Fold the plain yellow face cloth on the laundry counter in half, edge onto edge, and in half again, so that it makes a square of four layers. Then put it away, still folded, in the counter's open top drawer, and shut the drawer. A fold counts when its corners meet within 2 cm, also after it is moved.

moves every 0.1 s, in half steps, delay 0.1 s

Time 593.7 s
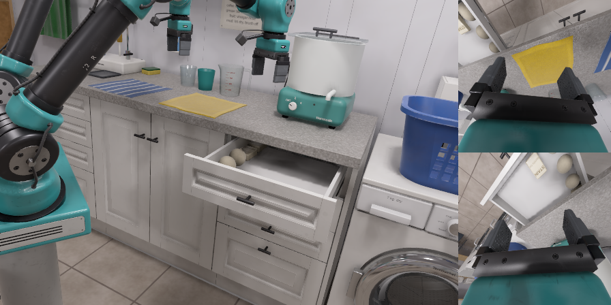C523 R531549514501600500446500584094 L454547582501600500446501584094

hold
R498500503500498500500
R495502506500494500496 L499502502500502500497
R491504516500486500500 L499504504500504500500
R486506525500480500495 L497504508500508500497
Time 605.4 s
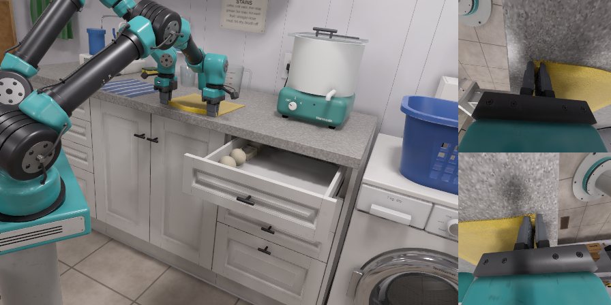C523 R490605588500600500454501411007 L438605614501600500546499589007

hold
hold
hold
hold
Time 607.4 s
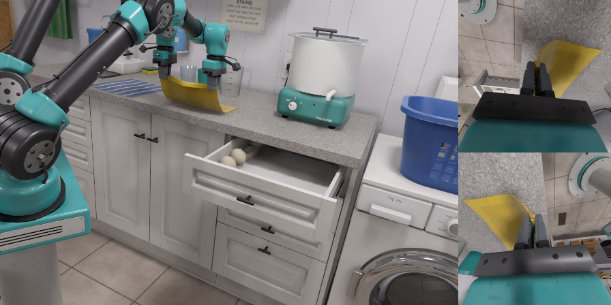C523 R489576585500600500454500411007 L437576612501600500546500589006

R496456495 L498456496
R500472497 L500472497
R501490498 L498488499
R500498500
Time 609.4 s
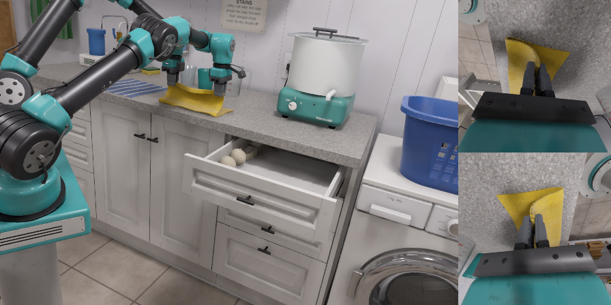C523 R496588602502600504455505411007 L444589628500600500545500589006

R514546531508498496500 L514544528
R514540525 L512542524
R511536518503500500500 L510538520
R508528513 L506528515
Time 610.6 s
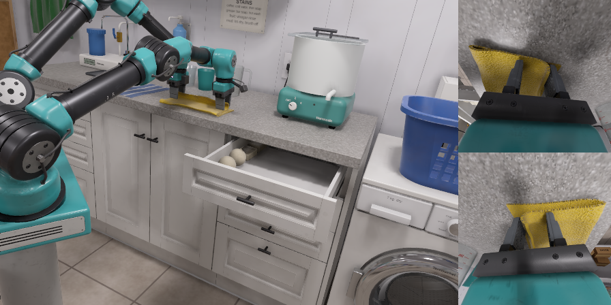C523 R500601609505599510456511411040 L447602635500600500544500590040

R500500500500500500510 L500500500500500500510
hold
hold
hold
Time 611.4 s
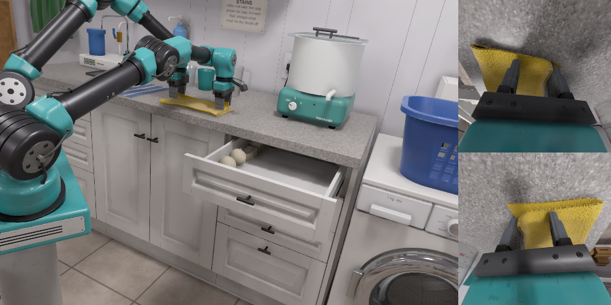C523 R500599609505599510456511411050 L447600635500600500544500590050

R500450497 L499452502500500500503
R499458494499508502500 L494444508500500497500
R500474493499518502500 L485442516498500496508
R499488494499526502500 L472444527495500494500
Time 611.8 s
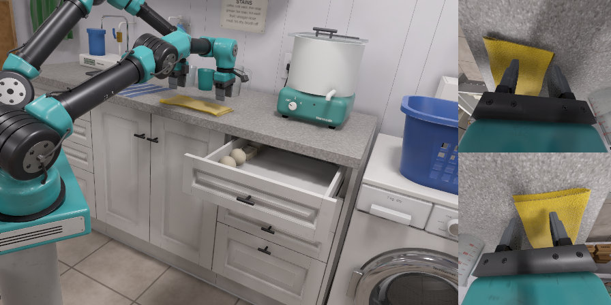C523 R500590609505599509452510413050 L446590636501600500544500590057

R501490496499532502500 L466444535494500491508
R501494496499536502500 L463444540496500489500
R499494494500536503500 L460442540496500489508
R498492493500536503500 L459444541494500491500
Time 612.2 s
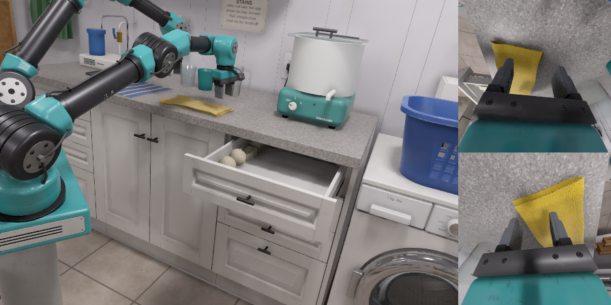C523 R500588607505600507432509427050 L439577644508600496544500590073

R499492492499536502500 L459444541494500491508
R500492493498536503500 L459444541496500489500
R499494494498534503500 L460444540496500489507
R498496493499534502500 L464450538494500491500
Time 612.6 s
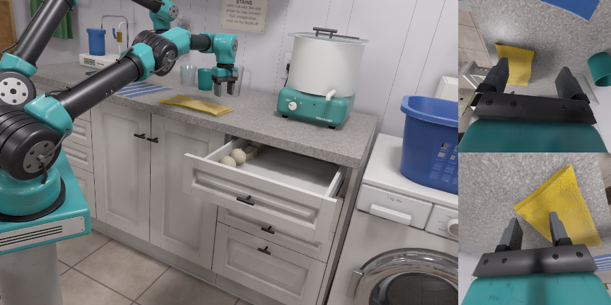C523 R499587606505600505415507448050 L430565653516598493544499590089

R499492492499536502500 L468454533494500491500
R499492492500536503500 L478468523
R499496492500534503500 L486480515500500497500
R499494492499534502500 L495492506498500499500
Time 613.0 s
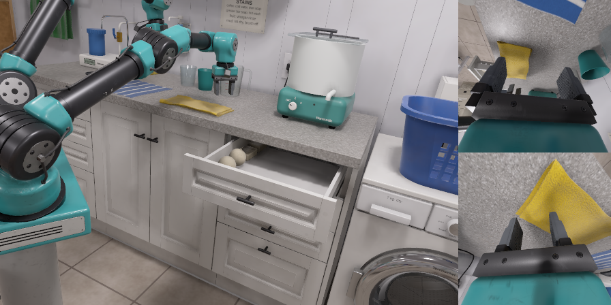C523 R499585604504600504404505473050 L423556659521597490544500590092

R498494493498536503500
R500492493498536503500
R500494493499534502500
R499494492500534503500
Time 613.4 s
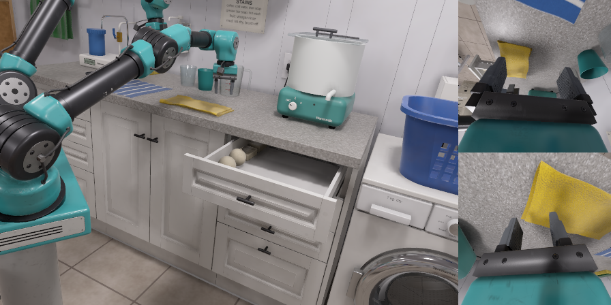C523 R499584602503600501400503503050 L423555660522597489544500590092

R499492492500536503500
R499494492499536502500
R498496493499534502497
R499494494499530502497
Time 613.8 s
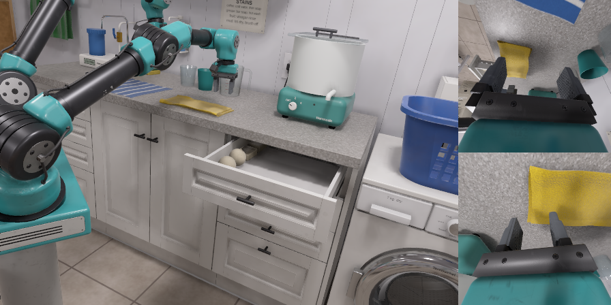C523 R499583601502600501404501527050 L423555660522597489544500590092

R499494494499526502500
R500496497499518502500
R500498497499512502500
L500500500
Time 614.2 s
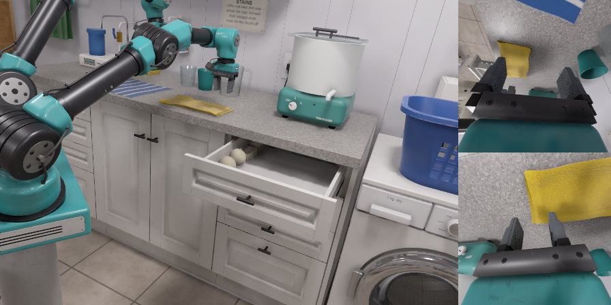C523 R498582600500600500410500544047 L423556660522597489544500590092

hold
hold
R500508503502500501500
R501518506502500504500
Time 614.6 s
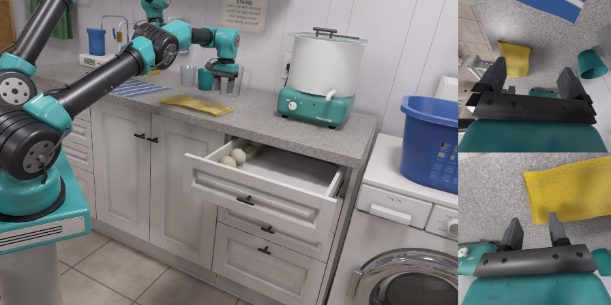C523 R498582600500600500410500544047 L423555659522597489544500590092

R503534510504500508500
R502548514507500510500
R504554515507500510500
R502552514506500512500
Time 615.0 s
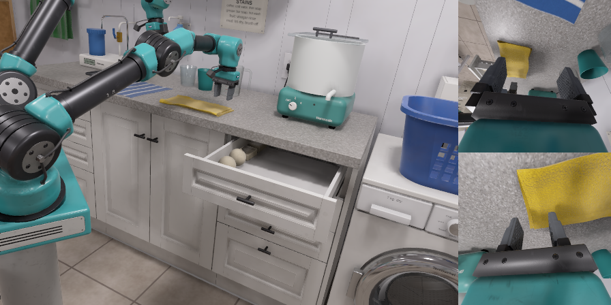C523 R499590602494600503411493544047 L423555659522597489544500590092

R502546511504500508500 L500500500
R502536507502500504500
R500532503
R502532501
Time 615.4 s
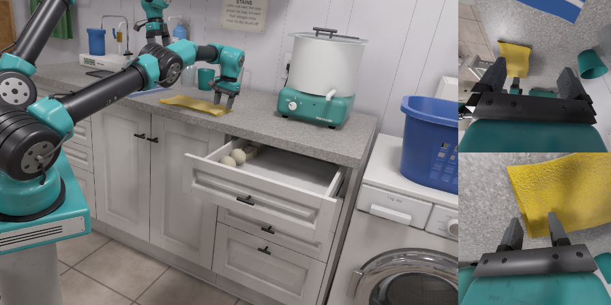C523 R499600604489599506411487544047 L423555659522597489544500590092

R500524500
R499520502500500500494
R496508502
R493504502500500500490
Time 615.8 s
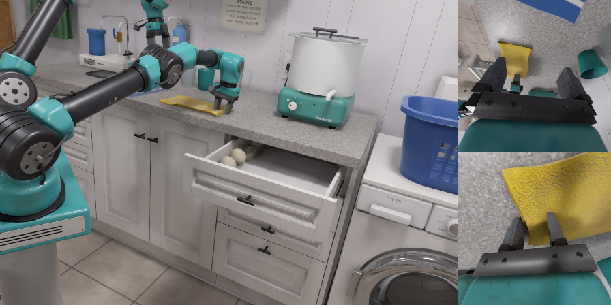C523 R499604605489599506411487544041 L423555659522597489544500590092

R492502504
R492502504500500500492
R492502504
R492502504500500500492
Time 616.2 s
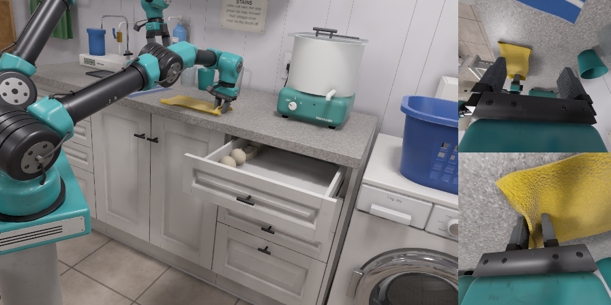C523 R497604605488599506411487544025 L423555659522597489544500590092

R491502506
R492502504498500499491
R492504504498500499491
R492502504500500500495
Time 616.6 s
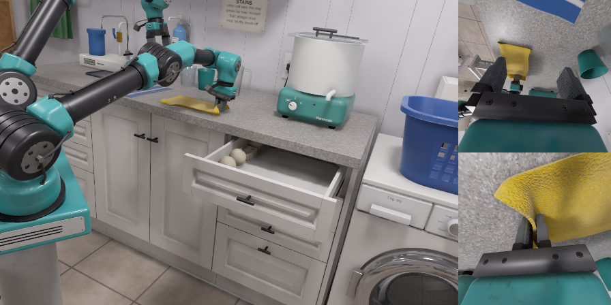C523 R496604606489599506411487544010 L423555659522597489544500590092

R495502504500500500495
hold
R500504500
R500502500
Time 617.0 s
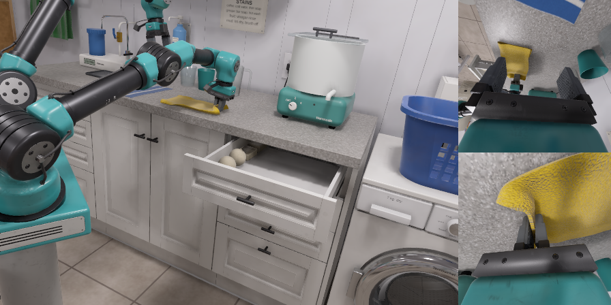C523 R495604607489599506411487544007 L423555659522597489544500590092

R498492499
R497480500
R496464502
R495450504501500498500
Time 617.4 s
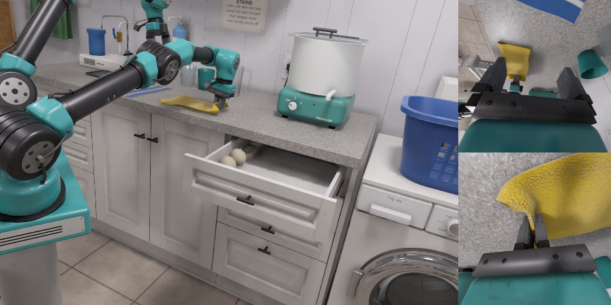C523 R495601607489599506411487544007 L423555659522597489544500590092

R494440505502500497500
R494438505503500492500
R495438506504500488500
R496434505505500486500
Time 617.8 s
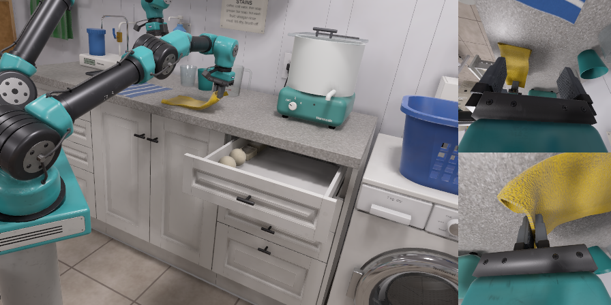C523 R493588608493599508411490544007 L423555659522597489544500590092

R495434506504500485500
R494438505505500484500
R496454505504502488500
R499470502503502492500
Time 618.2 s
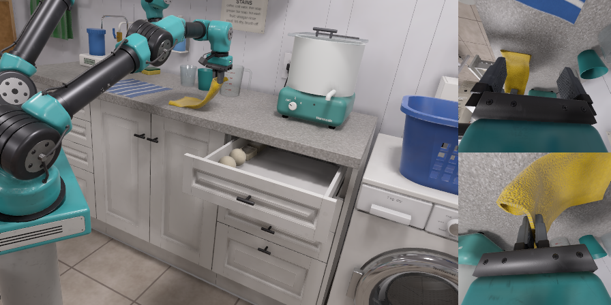C523 R492574609504599512410498544007 L423555659522597489544500590092

R499488502501500496500
hold
hold
hold
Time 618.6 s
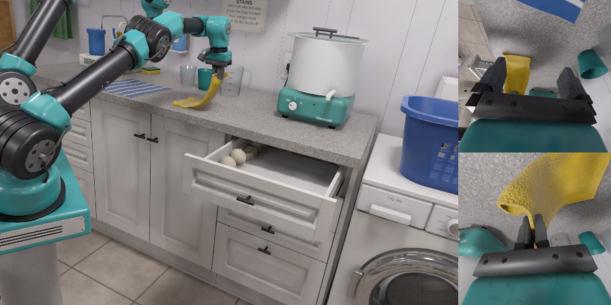C523 R492572609506599512410500544007 L423555659522597489544500590092

hold
hold
hold
hold
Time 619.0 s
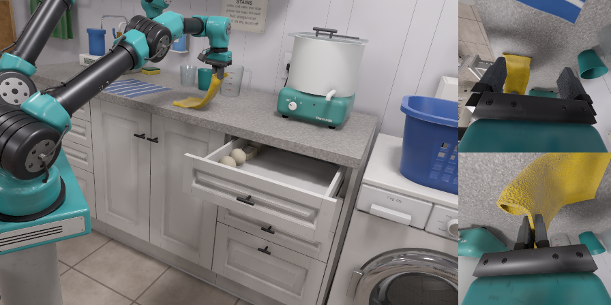C523 R492572609506599512410500544007 L423555659522597489544500590092

R494506505
R484512511
R471522518497502500500
R464528525497504500500
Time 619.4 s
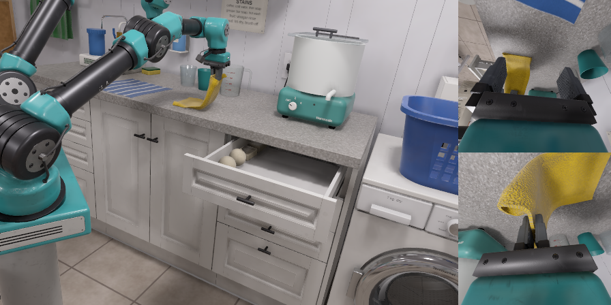C523 R490573610506599512410500544007 L423555659522597489544500590092

R457534530499504502500
R456532529499504502500
R456536529497504500500
R458536529
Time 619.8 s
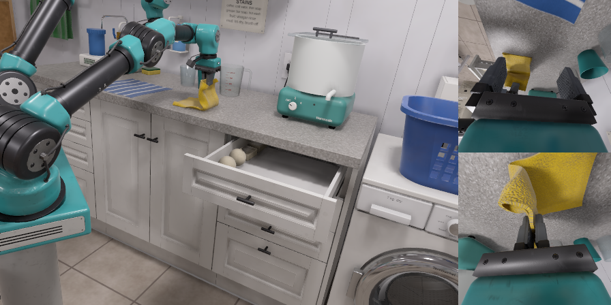C523 R480581617505599510412500547007 L423555659522597489544500590092

R462536524499502502500
R468532519
R474532515500502500500
R478530513
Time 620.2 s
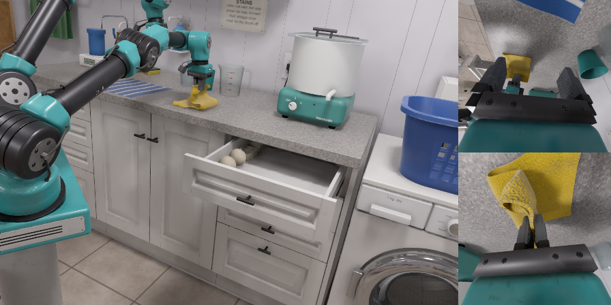C523 R472589622505599509412500548007 L423555659522597489544500590092

R479532512
R480534510
R484528508
R490520507500500500521
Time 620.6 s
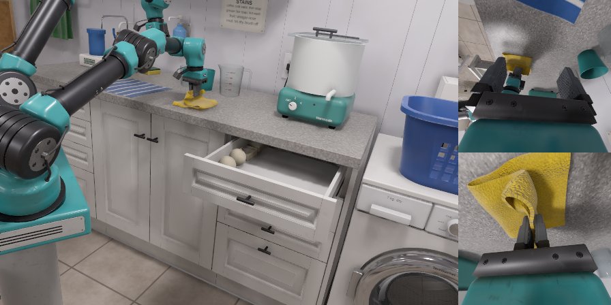C523 R467596624505599509413500549007 L423555659522597489544500590092

R495510504
hold
hold
R500500500500500500516
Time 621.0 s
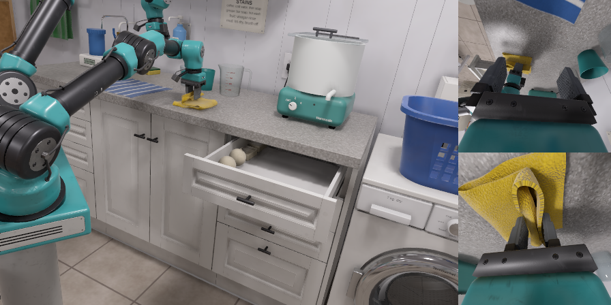C523 R467598625505599509413500549028 L423555659522597489544500590092

hold
hold
hold
R500500500500500500516
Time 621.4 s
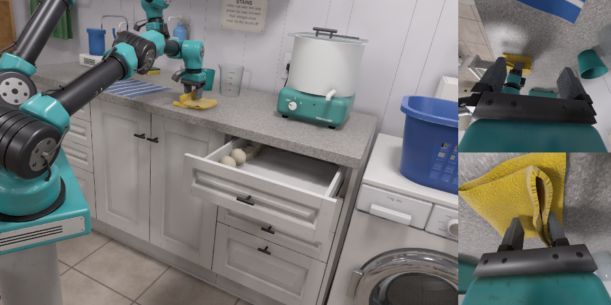C523 R466598625505599509413500549044 L423555659522597489544500590092

hold
hold
hold
R500498500
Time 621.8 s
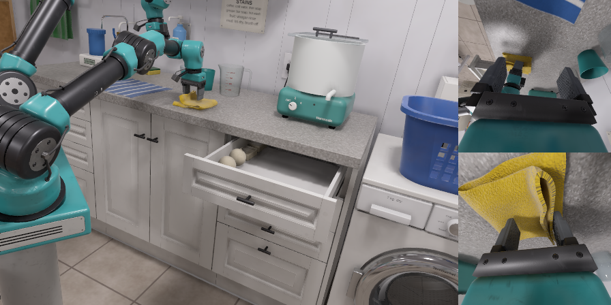C523 R466598625505599509413500549060 L423555659522597489544500590092

R500488500
R500478500
R498462496
R496452495500498500500
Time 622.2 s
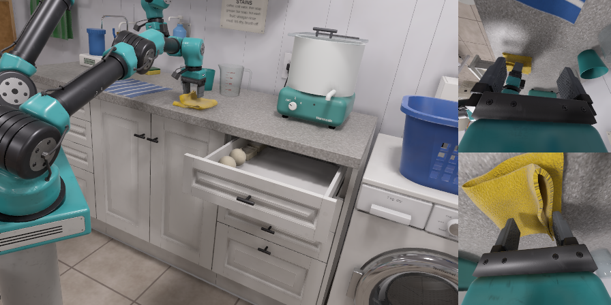C523 R466594625505599509413500549060 L423555659522597489544500590092

R495462494500488500500
R495482494497474500500
R495490494497468500500
R494492495497466500500
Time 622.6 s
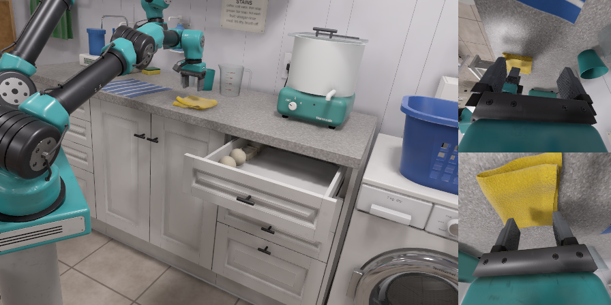C523 R466587623504600509407500537060 L423555659522597489544500590092

R495492494498464499500
R495494494498464499500
R496494492498466499500
R493496492496466499500
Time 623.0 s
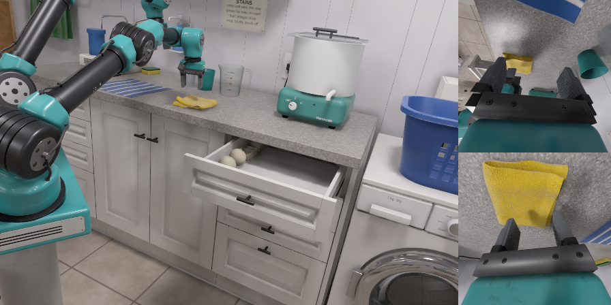C523 R464586622502600508401501511060 L423555659522597489544500590092

R494494491497466500500
R493494492498464499500
R494492491498466499500
R492496491497466500500
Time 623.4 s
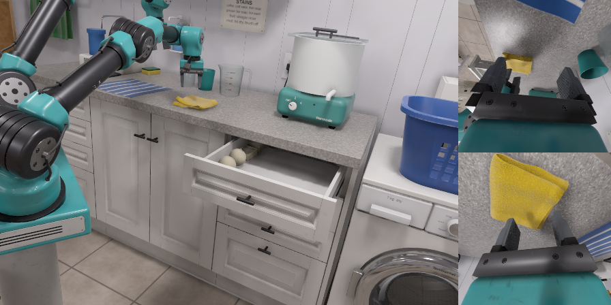C523 R463584620501600507402502481060 L423555659522597489544500590092

R494494491497466500500
R494494491498464499500
R494494491498466499500
R494494491496466499500
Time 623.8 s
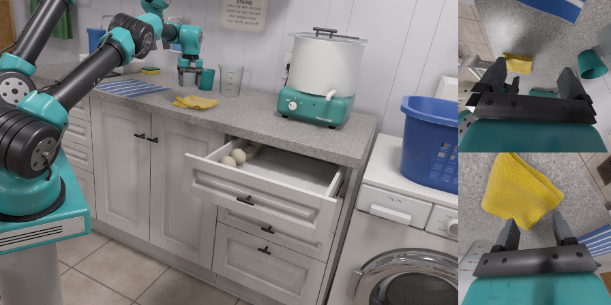C523 R462583618500600505409502458060 L423555659522597489544500590092

R494496491496464499500
R494494491498466499500
R494494491498466499500
R494494491498466499500
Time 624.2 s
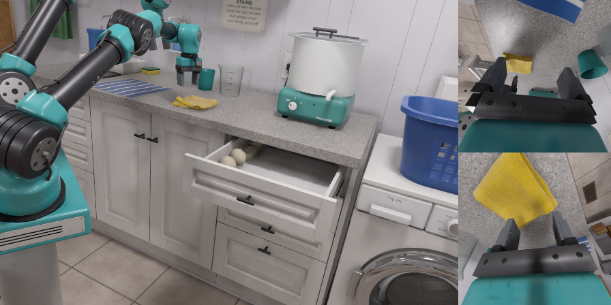C523 R460582616500600503423502436060 L423555659522597489544500590092

R494496491497466500500
R494494491497466500500
R493496492498468499500
R495494494498470499500
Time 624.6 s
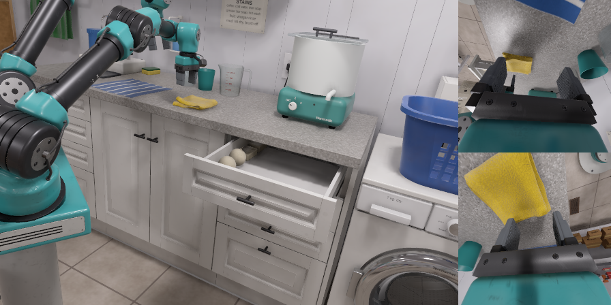C523 R459581614500600501443501418060 L423555659522597489544500590092

R496496495497478500500
R498498496499486502500
R498500499500492500500
hold
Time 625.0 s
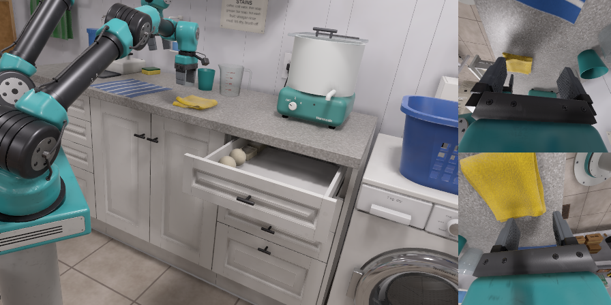C523 R458580613500600500456500410060 L423555659522597489544500590092

hold
hold
R500512500504502498500
R498526499508500496500
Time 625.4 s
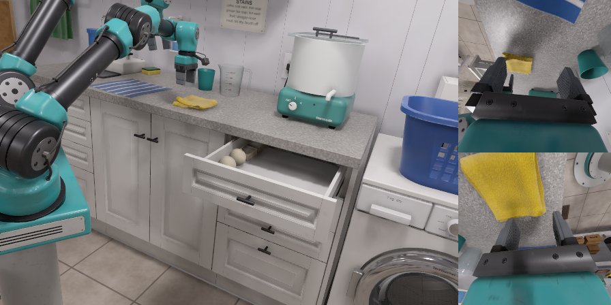C523 R458581613501600501456501410060 L423555659522597489544500590092

R500546497512500494500
R500560497516500492500
R500562497516500492500
R500550497512500494500
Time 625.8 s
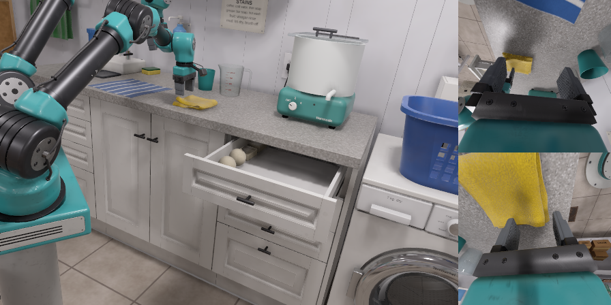C523 R458592612505599510456512411060 L423555659522597489544500590092

R500544497
R500540500
R500534500
R500526500501500498494
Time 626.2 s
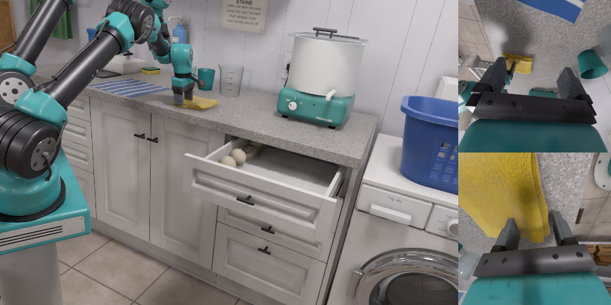C523 R458601612507599514456516411060 L423555659522597489544500590092

R502514504
R504506505504500498491
R502504507504500498500
R502506507504500498490
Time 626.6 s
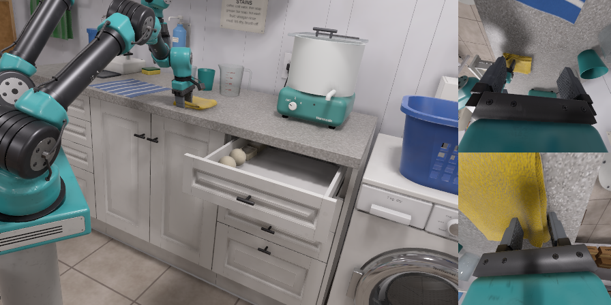C523 R459603613509598517457519412047 L423555659522597489544500590092

R504506508505500496500
R504504508507500498492
R504506508508500496500
R504506505509500494490
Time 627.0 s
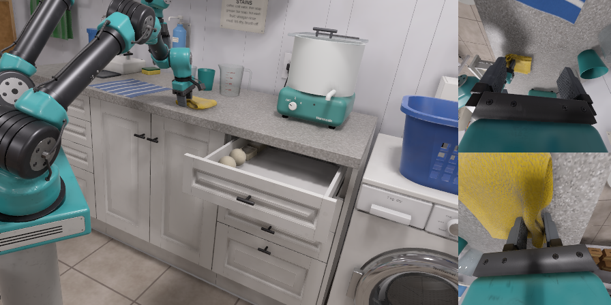C523 R460603615511597522457525413032 L423555659522597489544500590092

R504504508512500494500
R504506508512500494490
R504504508511500496490
R502504507508500496490
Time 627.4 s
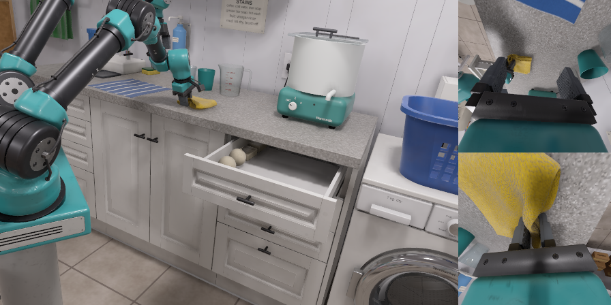C523 R460603617515594531459534416019 L423555659522597489544500590092

R501506506504500498491
R500508503501500498492
R500508500500500500492
R500506500500500500492
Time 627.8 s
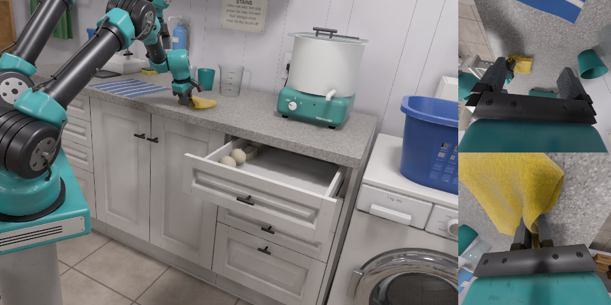C523 R461602617517593534459538417015 L423555659522597489544500590092

R500498503
R502488504
R502472507
R503460510
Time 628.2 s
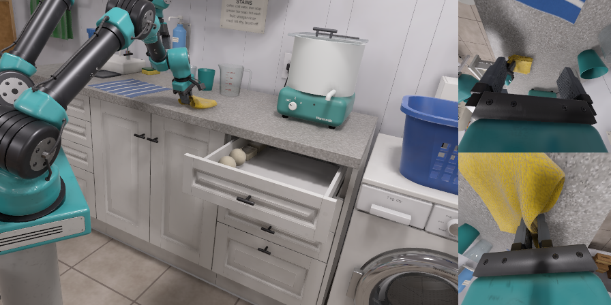C523 R461599618517593534459537417013 L423555659522597489544500590092

R504450511500500500500
R506448509497500500500
R505440506488500506500
R504438505479500512500
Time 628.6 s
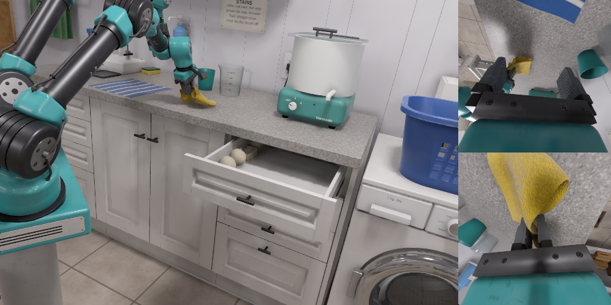C523 R462589620516594532459535416013 L423555659522597489544500590092

R502438504476500512500
R501444506477500510500
R501442506483500510500
R501440506490500507500
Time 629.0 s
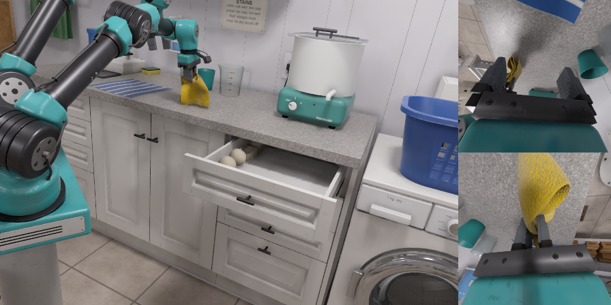C523 R462576621508598516456517412013 L423555659522597489544500590092

R504444505498500503500
R502464504502500501500
R502478504503500500500
R500492503503500500500
